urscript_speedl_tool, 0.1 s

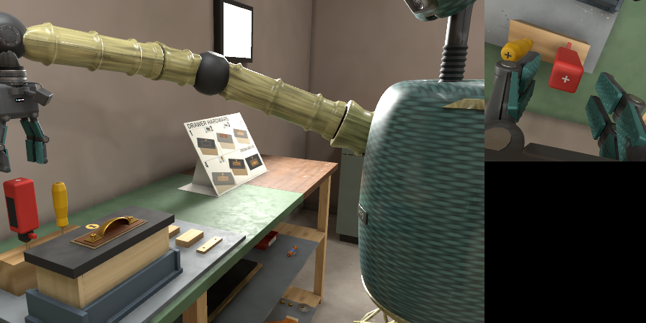R -443 174 719, -1 100 1, -45 0 -89, 64. Base. Camera 1257, 0 24 97, 100 -1 0

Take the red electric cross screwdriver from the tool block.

speedl(in_tool([-0.016, 0.013, 0.091, 0.00, 0.01, 0.05]), a=5)
rq_move(109)
set_base([0.000, 0.000, 0.00])
